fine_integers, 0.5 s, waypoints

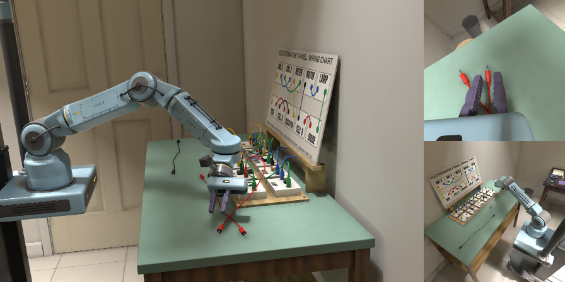R 577 -442 854, -31 -74 -60, -92 38 1, 21. Base. Camera 468 -1476 1304, 11 96 -25, 99 -12 -6
57654,-44179,85357,12769,-19042,6285,2075,0,0,0

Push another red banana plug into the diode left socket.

57553,-45114,83530,12809,-18835,6460,2075,3,2,0
